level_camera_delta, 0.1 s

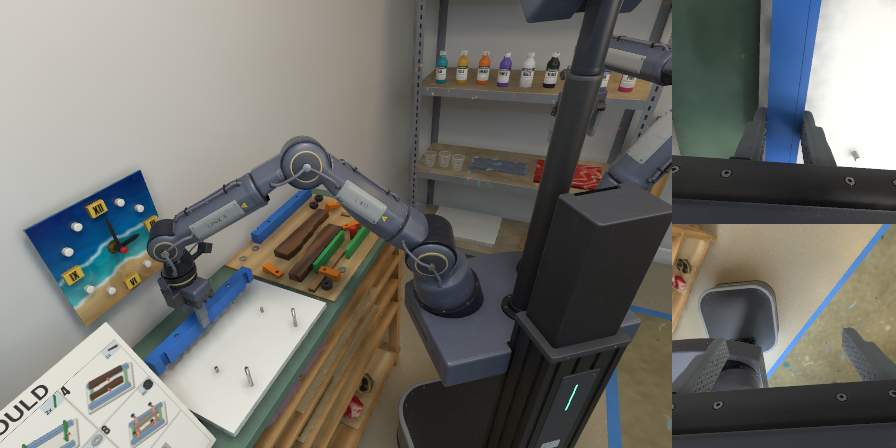R 628 455 1048, 0 100 0, 98 0 20, 110. L -366 659 621, 0 100 0, 89 -1 -46, 30. Base. Camera 1591, -4 56 83, 100 7 0

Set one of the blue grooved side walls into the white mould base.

R500500500500500500500 L500505500500500500471 B500500500
